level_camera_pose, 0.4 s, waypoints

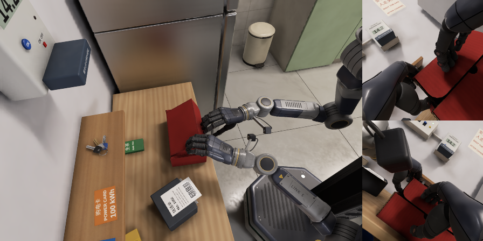R 71 684 424, -78 56 -28, -52 -83 -23, 65, tips 15 6 124, 21 87 125, 4 86 125, -13 88 121, -28 90 109. L 4 659 344, -81 57 16, 51 81 -29, 38, tips 14 -23 124, 21 -77 125, 4 -74 125, -12 -71 122, -27 -73 109. Base. Camera 768, -5 81 58, 100 7 0
R518671356422556472448417477065t500500500i500500500m500500500r500500500l500500500 L501665336419557516551581471038t500500500i500500500m500500500r500500500l500500500 B500500500

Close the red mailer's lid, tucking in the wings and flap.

R517676356423558472447418477065m500502501r500499500 L501665337420558514549578460039t501502501i500501500
